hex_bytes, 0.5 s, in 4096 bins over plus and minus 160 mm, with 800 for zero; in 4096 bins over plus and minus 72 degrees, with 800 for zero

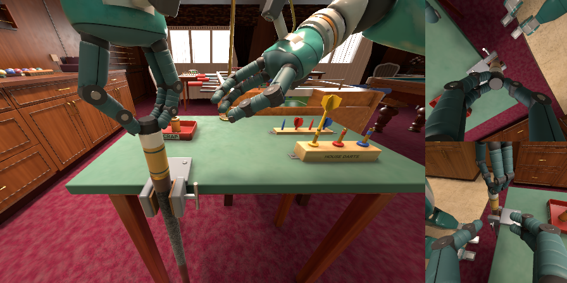R 26 63 224, -79 57 -21, -26 0 97, 47, tips 0 -33 145, 12 32 146, -12 32 146. L -91 71 186, 0 100 -2, -64 -1 -77, 18, tips 0 19 145, 12 -16 146, -12 -15 146. Base. Head -8 30. Camera 229, 0 49 87, 100 0 0

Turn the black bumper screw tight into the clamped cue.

800800800800800800A068008008008008008008008008008028017E7800800800D5E8009BE8DE8006AC88E8006AF88D800800800800800
